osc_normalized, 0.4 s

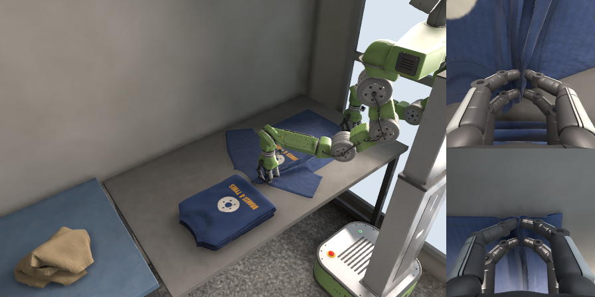R 385 -190 15, 0 0 -100, -100 0 0, 1, tips 18 -11 143, 18 6 142, -18 9 143, -18 -9 142. L 384 405 15, 0 0 -100, -100 0 0, 3, tips 19 11 143, 18 -7 142, -18 -8 142, -18 9 142. Base. Camera -497 1207 1106, 67 -43 -60, -58 -81 -6

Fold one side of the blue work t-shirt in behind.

[0.029, -0.001, 0.000, 0.000, 0.000, 0.000, 1.00, 0.000, 0.027, -0.011, 0.000, -0.036, -0.026, 0.000, -0.031, -0.023, 0.000, 0.034, -0.023, 0.027, -0.001, -0.004, 0.000, 0.000, 0.000, 1.00, 0.001, -0.019, -0.012, 0.000, 0.014, -0.012, 0.000, 0.020, -0.012, 0.000, -0.019, -0.011, 0.000, 0.000, 0.000]
